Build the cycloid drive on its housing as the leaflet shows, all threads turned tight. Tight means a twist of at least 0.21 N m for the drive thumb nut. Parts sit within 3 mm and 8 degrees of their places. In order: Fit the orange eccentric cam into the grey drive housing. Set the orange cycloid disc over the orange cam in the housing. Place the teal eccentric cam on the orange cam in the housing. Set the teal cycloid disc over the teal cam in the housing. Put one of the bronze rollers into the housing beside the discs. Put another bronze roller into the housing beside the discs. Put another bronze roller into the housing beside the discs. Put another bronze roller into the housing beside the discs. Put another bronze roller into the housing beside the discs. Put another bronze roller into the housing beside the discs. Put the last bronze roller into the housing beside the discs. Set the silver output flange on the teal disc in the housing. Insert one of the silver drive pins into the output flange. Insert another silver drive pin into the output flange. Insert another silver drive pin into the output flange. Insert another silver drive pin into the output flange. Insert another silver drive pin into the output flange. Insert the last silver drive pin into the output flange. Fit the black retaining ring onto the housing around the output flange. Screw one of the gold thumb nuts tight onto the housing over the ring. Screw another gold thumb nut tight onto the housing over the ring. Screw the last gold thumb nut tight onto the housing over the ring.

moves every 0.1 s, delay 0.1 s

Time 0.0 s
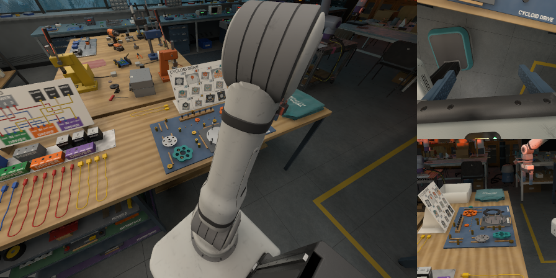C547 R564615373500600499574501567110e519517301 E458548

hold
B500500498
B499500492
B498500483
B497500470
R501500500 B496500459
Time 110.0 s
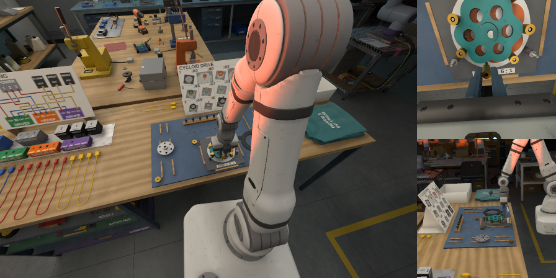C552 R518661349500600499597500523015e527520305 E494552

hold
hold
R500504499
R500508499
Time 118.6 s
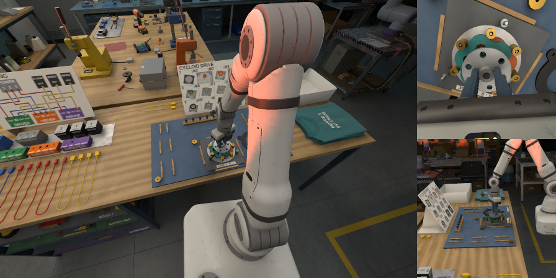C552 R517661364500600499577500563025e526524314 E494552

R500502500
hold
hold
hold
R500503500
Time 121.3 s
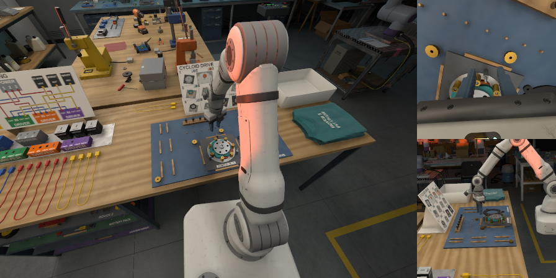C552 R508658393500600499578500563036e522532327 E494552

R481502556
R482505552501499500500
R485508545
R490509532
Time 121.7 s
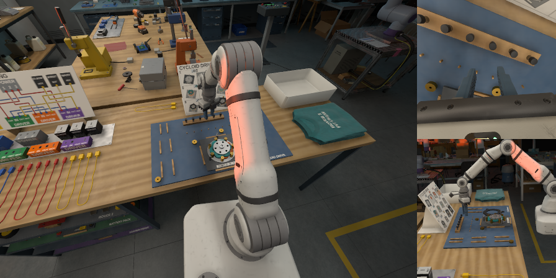C552 R500660416501600499577500564036e517545341 E494552

R494507520
R498503509
hold
R500500499
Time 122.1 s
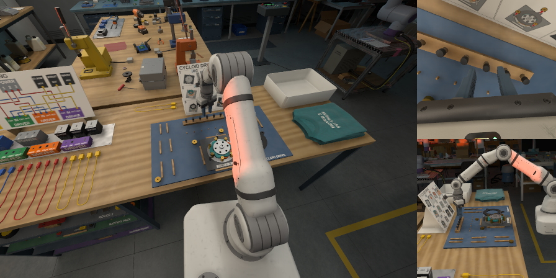C552 R498662424501600499577500564036e515553347 E494552

R500500499
R500501500
R500507500
R500513499
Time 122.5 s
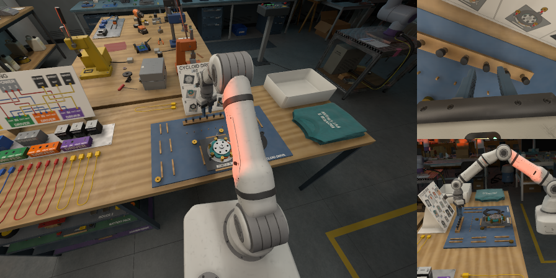C552 R498663424501600500577500564036e515553348 E494552

R500514499
R500512500
R500507500
hold
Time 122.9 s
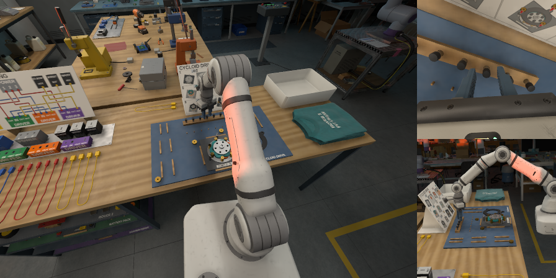C552 R498668424501600500577500564036e515556349 E494552

hold
hold
hold
R500500500500500500464
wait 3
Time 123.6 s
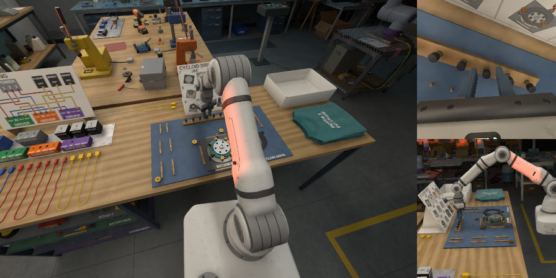C552 R498669424501600500577500564027e515556350 E494552

hold
hold
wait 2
R500495500
R500490499
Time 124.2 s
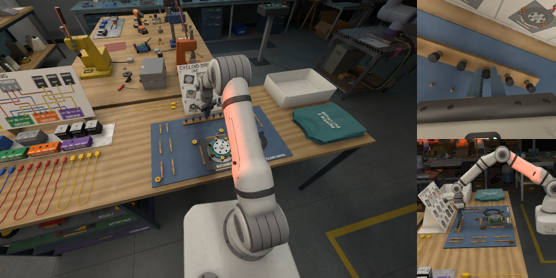C552 R498669424501600500577500564012e515556350 E494552

R500480499
R501472497500499500500
R505468490500497500500
R511470479499494500500
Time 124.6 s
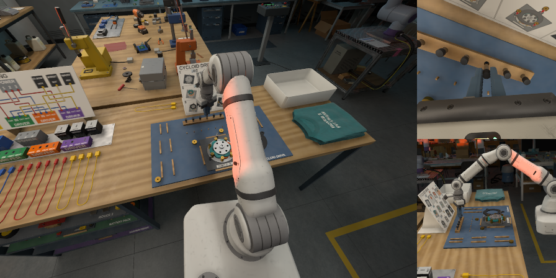C552 R498661424501600500577500564012e516552346 E494552

R517478466500490500500
R521487455500486500500
R524494449499484500500
R525498447499483500500
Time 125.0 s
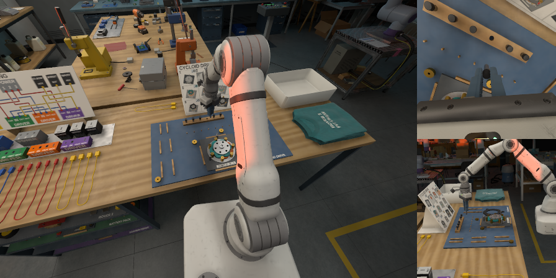C552 R504651410500600500567500574012e520539335 E494552

R526500447500483500500
R526500447500484500500
R525501447499484499500
R524504449499484499500
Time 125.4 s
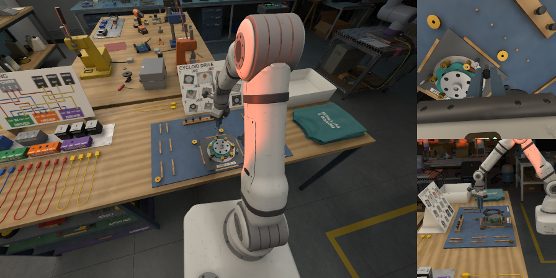C552 R515651388500600500547500589012e526528321 E494552

R521509456499486500500
R516512466499490500500
R510512480500494499500
R504509491500497499500
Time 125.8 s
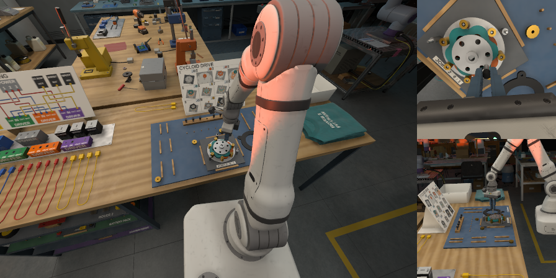C552 R524654369500600499528501596012e530522312 E494552

R501505497
hold
hold
hold
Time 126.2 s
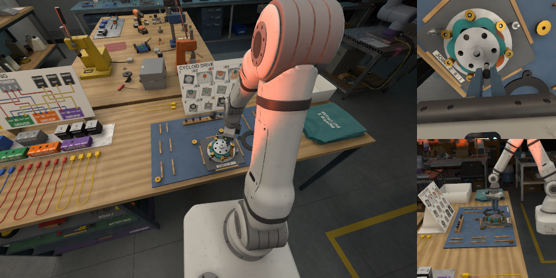C552 R525657366501600499525501597012e530523312 E494552

R500501500
R500504500
R500505500
R500504500
hold
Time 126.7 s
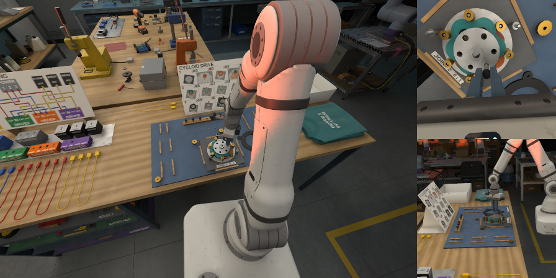C552 R525658366500600499525501597012e530523313 E494552

hold
hold
R500504500
R500509500
R500512500
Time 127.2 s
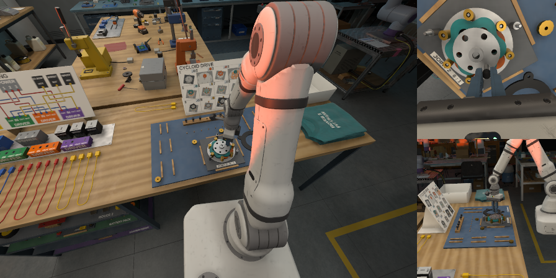C552 R525660366500600499525501597012e530524314 E494552

R500512500
R500510500
R500507500
hold
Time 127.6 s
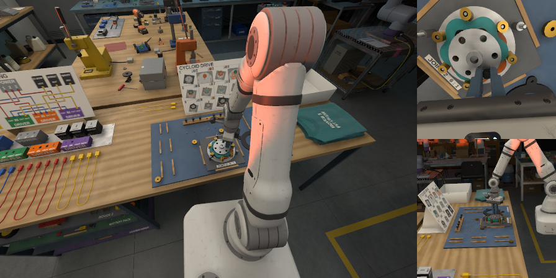C552 R525664366500600499525501597012e529526318 E494552

hold
R500501500500500500510
hold
hold
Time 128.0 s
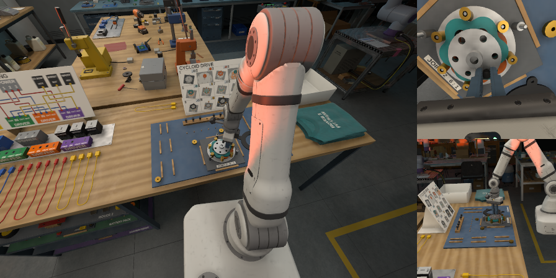C552 R525665367500600499525500597016e529526319 E494552

hold
hold
hold
R500496500
R500492500
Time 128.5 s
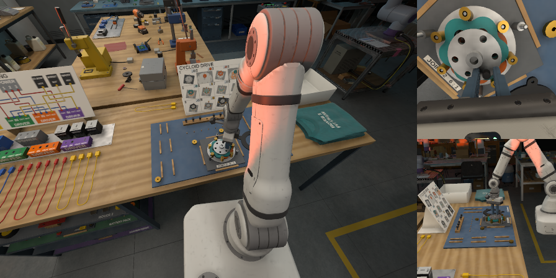C552 R525665366500600499525501597022e529526319 E494552

R500487500
R499484501
R494486508500502500500
R488491517500504500500
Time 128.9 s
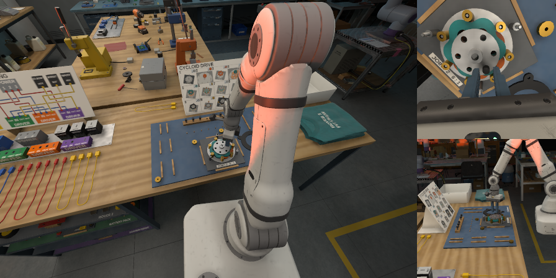C552 R525659367500600499526500597022e530524315 E494552

R480497529500507500500
R474499538500509501500
R470500543500510501500
R468500546500511500500
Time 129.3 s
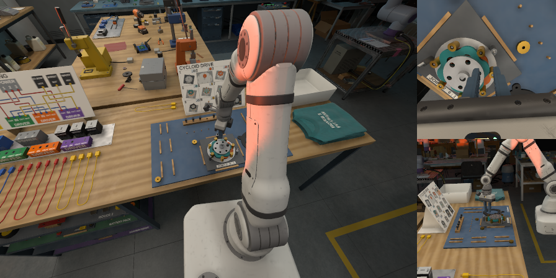C552 R516658380500600499536501593022e526527320 E494552

R467500547500511500500
R467500547500511500500
R467501546500511500500
R468502546501511501500
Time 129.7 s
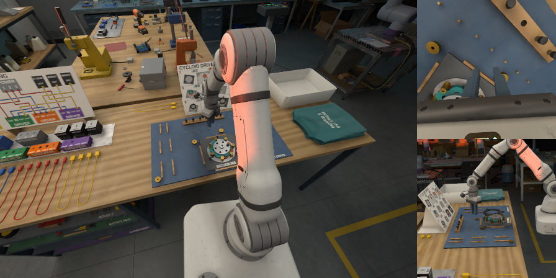C552 R501658400501600499551501586022e519536332 E494552

R470505543501510501500
R474507539501509500500
R480508529501507500500
R487507518500504500500
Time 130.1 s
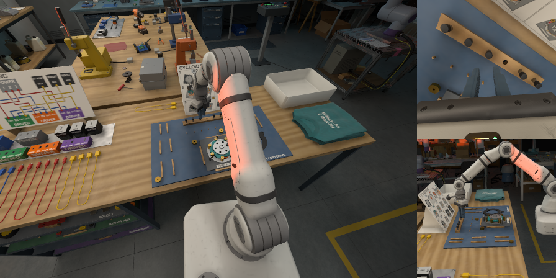C552 R489661418501600499563500578022e512549343 E494552

R495504507
R499501502
R500500500501500501500
hold
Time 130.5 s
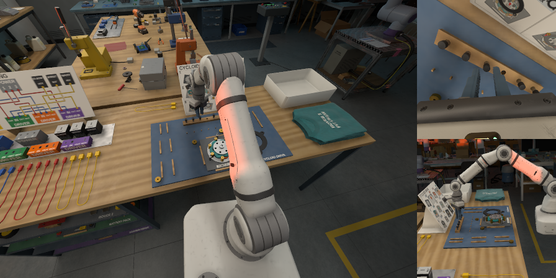C552 R487662421501600499565500576022e510554346 E494552

hold
R500506500
R500513500
R500515500
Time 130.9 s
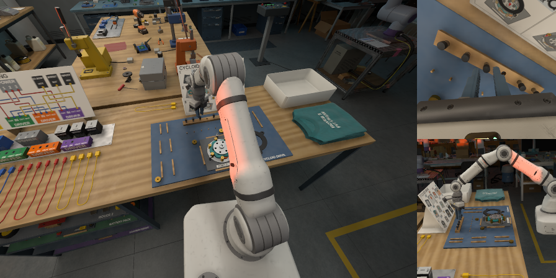C552 R487664421500600500565500576022e510554347 E494552

R500512500
R500507499
hold
hold
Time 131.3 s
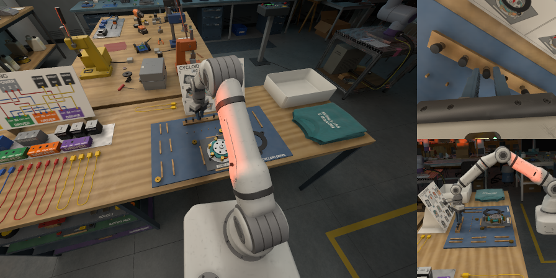C552 R487669421500600500565500576022e510556348 E494552

hold
hold
R500500500500500500477
hold
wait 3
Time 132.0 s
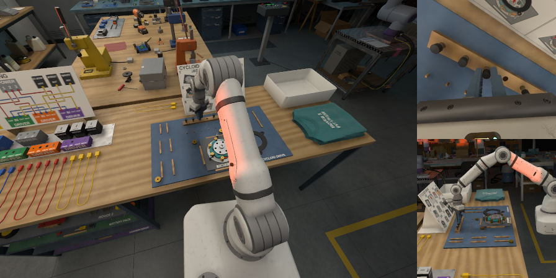C552 R487669421500600500565500576013e510556348 E494552

hold
R500499500
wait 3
R500496500
R500490500
R500481499
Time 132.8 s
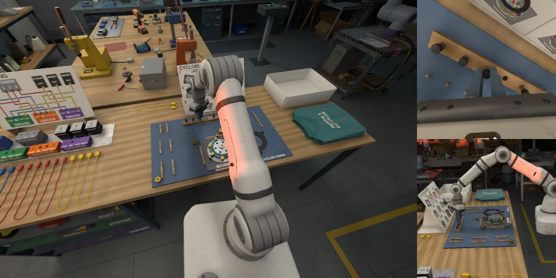C552 R487667421500600500565500576012e510556348 E494552

R501475497
R505474490
R510478480
R516486468500501500500
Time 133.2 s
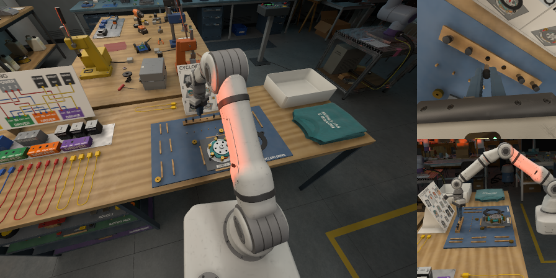C552 R488658418500600500565500576012e511550344 E494552

R521494457
R524498450
R525499448
R525499448499501499500
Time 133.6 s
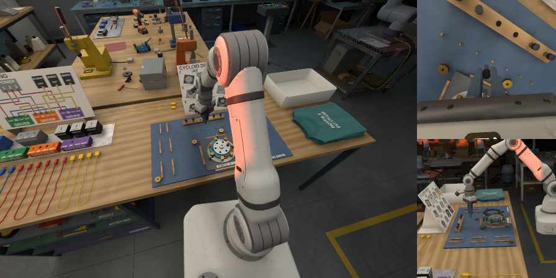C552 R497655400500600500565500576012e516538333 E494552

R524500448
R523500450
R522500455
R517501467
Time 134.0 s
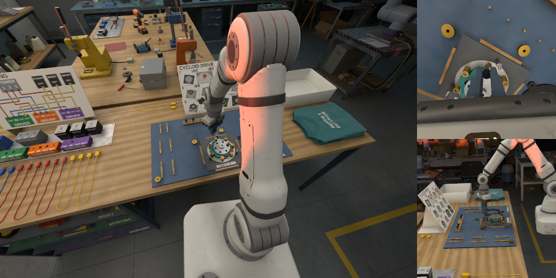C552 R508655378500600500566500575012e521527319 E494552

R510503479
R505504490
R502503496500501500500
hold
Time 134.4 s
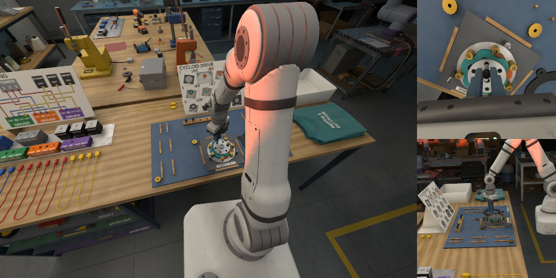C552 R512656370500600499566500575012e524524314 E494552

hold
R499500501
hold
hold
hold
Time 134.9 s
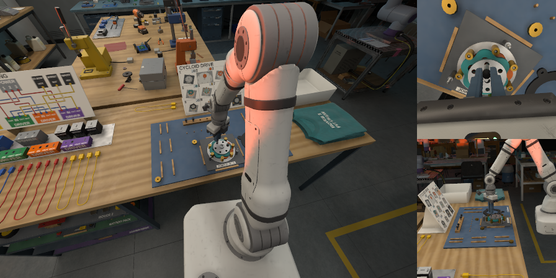C552 R511656370500600499567500575012e524524314 E494552

R501501500
R501503500
R500504500
R500504500
R500503500
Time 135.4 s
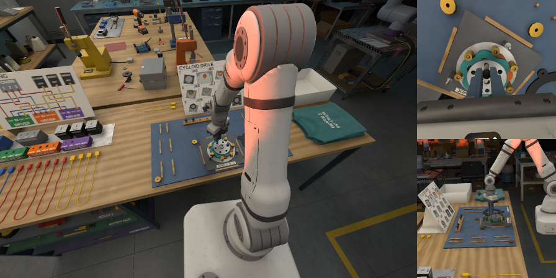C552 R512657370500600500567500575012e524524315 E494552

R500502500
hold
hold
hold
R500505500
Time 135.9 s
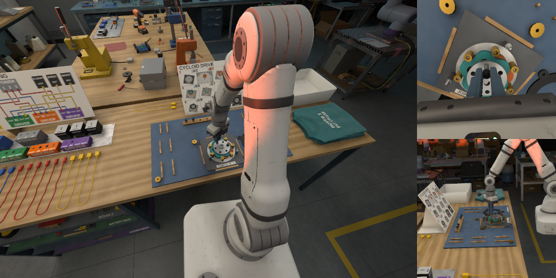C552 R512658370500600500567500575012e524525316 E494552

R500509500
R500511500
R500511499
R500510499
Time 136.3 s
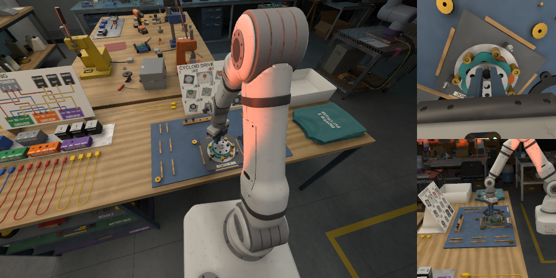C552 R512661370500600499567500575012e523526318 E494552

R500508500
hold
hold
R500501500500500500510
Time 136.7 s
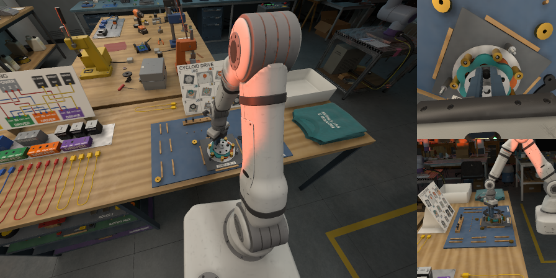C552 R511665370500600500567500575012e523528320 E494552

hold
hold
hold
hold
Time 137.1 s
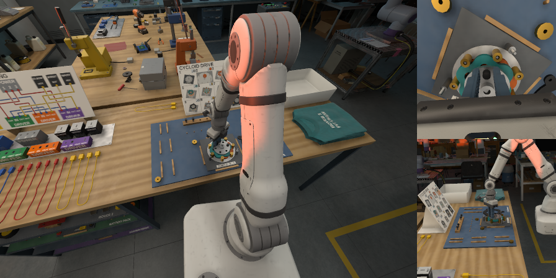C552 R511665370500600499567500575022e522528321 E494552

hold
hold
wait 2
R500495500
R500491500
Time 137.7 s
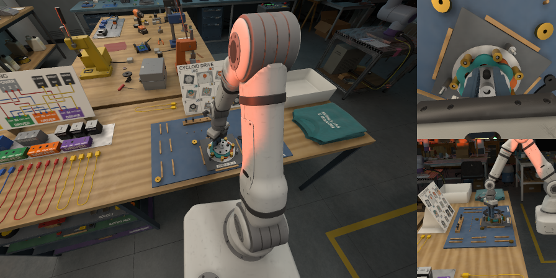C552 R511665370500600499567500575022e522528321 E494552

R500487500
R500485502
R500487511500503500500
R499492522500506500500
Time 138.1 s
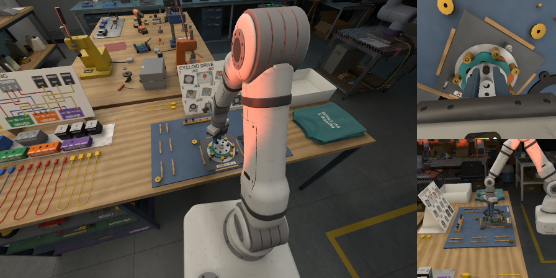C552 R511659371500600500567500574022e523526317 E494552

R498497537500509500500
R497500549500512500500
R497500556500514500500
R497500558500515500500
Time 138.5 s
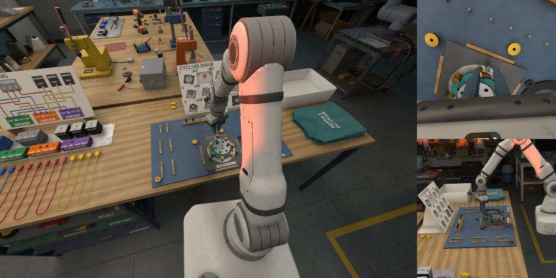C552 R510658388500600499577500563022e523530324 E494552

R497501558500515500500
R497502558501515500500
R497505554501514500500
R497508548501512500500
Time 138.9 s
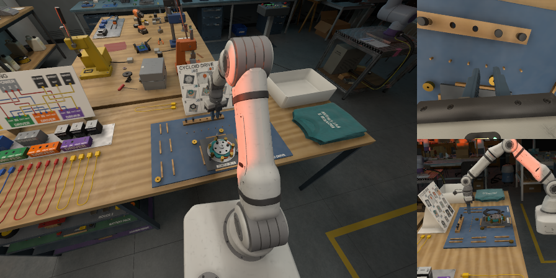C552 R509659413501600499590500545022e522542338 E494552

R498509535501509500500
R499507521501506500500
R500503509
hold
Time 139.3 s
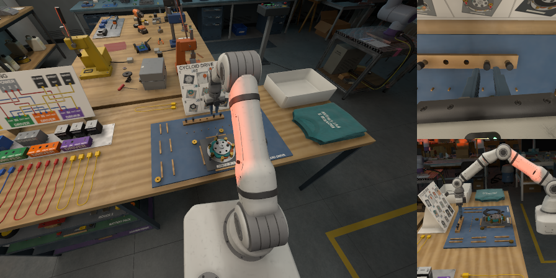C552 R508662426501600500594499533022e521553348 E494552

hold
hold
R500506500
R500513500
R500515500
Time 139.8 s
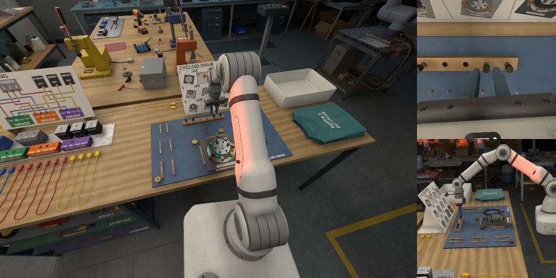C552 R508664427501600500594499534022e521554349 E494552

R500512500
R500507499
hold
hold
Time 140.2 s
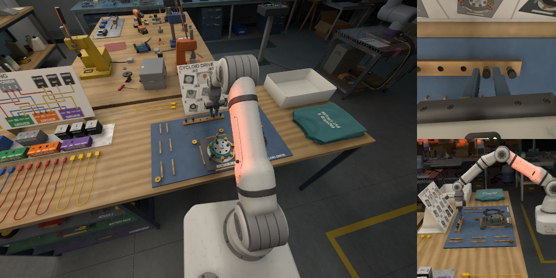C552 R508669427501600500594499534022e520557351 E494552

hold
hold
R500500500500500500478
hold
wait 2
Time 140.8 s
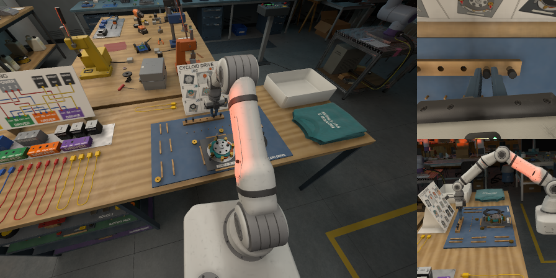C552 R508668427501600500594499534013e520557351 E494552

hold
hold
R500495500
R500490500
R500480499
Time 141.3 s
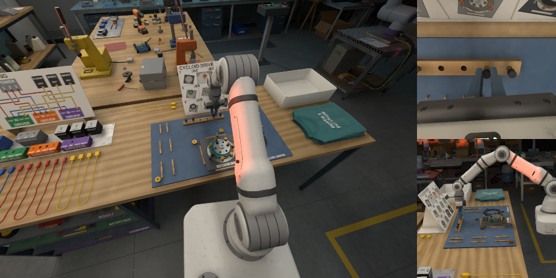C552 R508667427501600500594499534012e520556350 E494552

R501473497
R501468489
R502470478
R503477464499501500500
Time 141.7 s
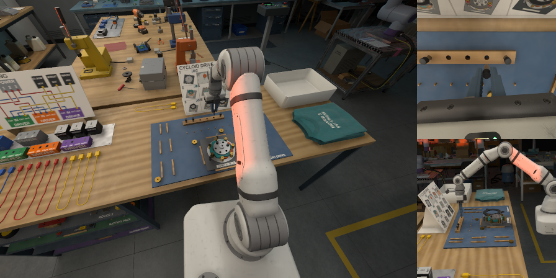C552 R508656424501600500594499534012e521550346 E494552

R505486452
R505494445
R505498442500501500500
R505500441
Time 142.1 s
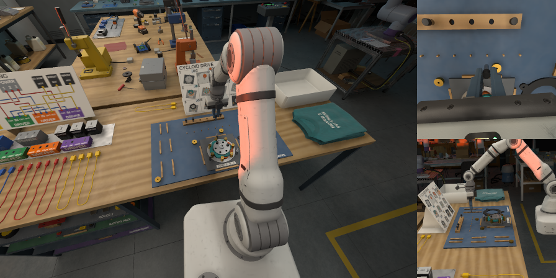C552 R511651403501600500595500533012e523536332 E494552

R506500442
R506499442499501500500
R505500442
R505501444499501500500
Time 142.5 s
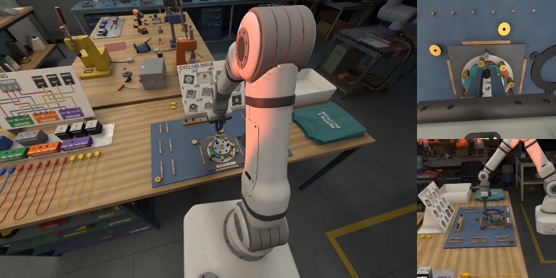C552 R513650378500600500595500531012e525525316 E494552

R505504449
R504508461
R502512474500501500500
R501512487
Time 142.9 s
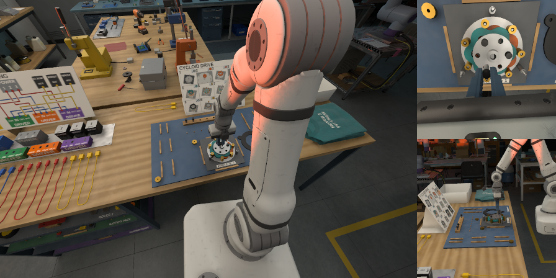C552 R515653359500600500595500530012e526520304 E494552

R500509496
R500505500
hold
hold
